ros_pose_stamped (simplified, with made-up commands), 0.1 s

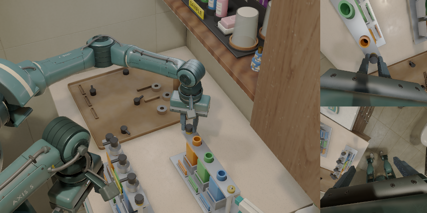R 416 -10 353, 0 0 -100, 0 -100 0, 110. L 458 487 143, 0 0 -100, -99 -15 0, 23. Base. Camera 750 -380 1063, -30 67 -67, 92 39 -2
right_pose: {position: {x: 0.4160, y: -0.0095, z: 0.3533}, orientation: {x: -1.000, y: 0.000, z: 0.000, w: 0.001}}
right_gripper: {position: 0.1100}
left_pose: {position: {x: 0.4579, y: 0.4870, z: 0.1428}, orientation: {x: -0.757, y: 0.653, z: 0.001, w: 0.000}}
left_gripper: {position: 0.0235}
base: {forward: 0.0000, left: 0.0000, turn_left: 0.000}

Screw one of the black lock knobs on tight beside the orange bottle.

right_pose: {position: {x: 0.4163, y: -0.0091, z: 0.3531}, orientation: {x: -1.000, y: 0.000, z: 0.000, w: 0.000}}
left_pose: {position: {x: 0.4583, y: 0.4883, z: 0.1430}, orientation: {x: -0.574, y: 0.819, z: 0.002, w: -0.001}}
left_gripper: {position: 0.0156}
base: {forward: 0.0001, left: 0.0000, turn_left: 0.000}
